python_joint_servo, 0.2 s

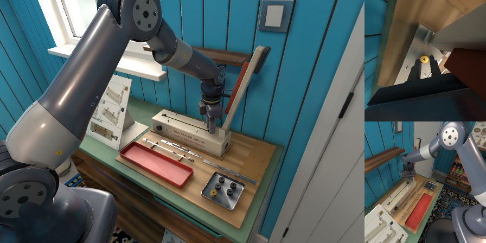R joints 44 58 66 0 56 34, 463 -386 104, 0 0 -100, -98 -21 0, 24. Torso joints 584. Base. Camera -168 -311 600, 81 4 -59, 1 -100 -6
arm.servo_j([0.765, 1.018, 1.147, 0.002, 0.972, 0.597])
arm.gripper.move(0.024)
torso.move(0.584)
base.move(0.000, 0.000, 0.000)

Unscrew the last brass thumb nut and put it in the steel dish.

arm.servo_j([0.762, 1.022, 1.137, 0.000, 0.979, 0.998])
arm.gripper.move(0.033)
